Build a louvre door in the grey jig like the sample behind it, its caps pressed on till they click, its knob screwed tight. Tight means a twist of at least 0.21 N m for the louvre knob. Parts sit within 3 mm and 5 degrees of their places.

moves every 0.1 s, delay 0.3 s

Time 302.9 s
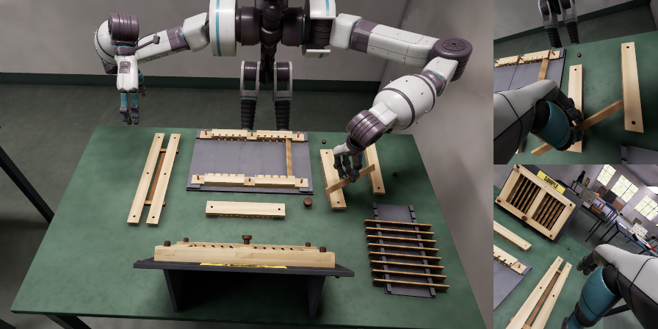C550 R406694481500600500497500400119t521486652i530630654m506630655e356711580 L587735439527590464549455425000t522452652i533432655m509432654e669663504

L441499536494473494500e458485466
L441499535495474493500e450483463
L441500535496476493500e445482463
L442500534497478494500e440484465
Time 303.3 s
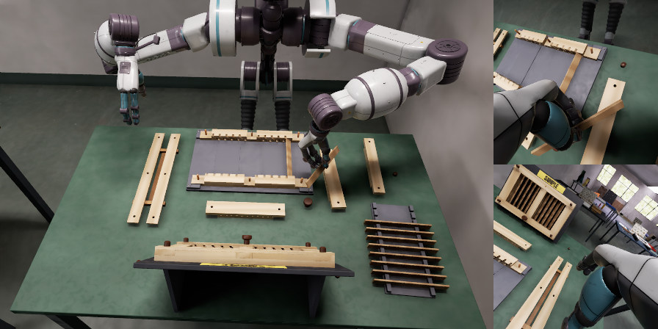C550 R406694481500600500497500400119t521486652i530630654m506630655e356711580 L564735453547583469568444453000t522452652i533432655m509432654e659658495

L443500534498479494500e438487468
L447502533499481495500e438490473
L453508530499485495500
L470518521500489497500
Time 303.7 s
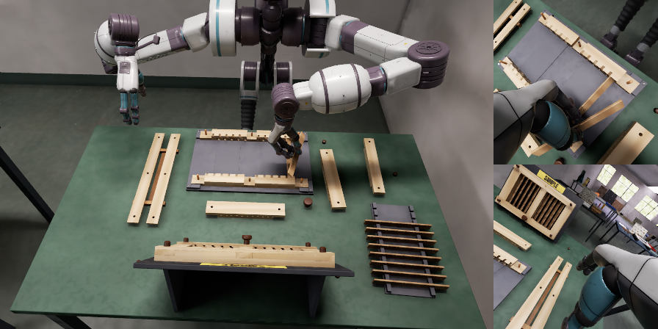C550 R405694481500600500496500400119t521486652i530630654m506630655e356710580 L542734467564575483573434481000t522452652i533432655m509432654e637651480

L486525512500493499500
L500529504500496500500
L505526501
L505516500
